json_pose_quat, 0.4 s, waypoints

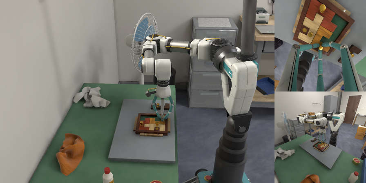R 372 -67 849, 0 0 -100, -18 -98 0, 12, tips 0 -10 198, 12 7 198, -11 7 198. Base. Camera 548 1109 1708, -4 -86 -51, -100 6 -3
{"arm": {"position": [0.372, -0.067, 0.849], "rotation": [0.002, 0.996, -0.089, -0.002], "gripper": 0.012, "thumb": [0.000, -0.010, 0.198], "index": [0.012, 0.007, 0.198], "middle": [-0.011, 0.007, 0.198]}, "base": [0.000, 0.000, 0.000]}

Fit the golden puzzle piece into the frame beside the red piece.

{"arm": {"position": [0.373, -0.078, 0.876], "rotation": [0.001, 0.998, -0.069, -0.002], "gripper": 0.036, "thumb": [0.000, -0.023, 0.199], "index": [0.021, 0.012, 0.199], "middle": [-0.021, 0.012, 0.199]}}
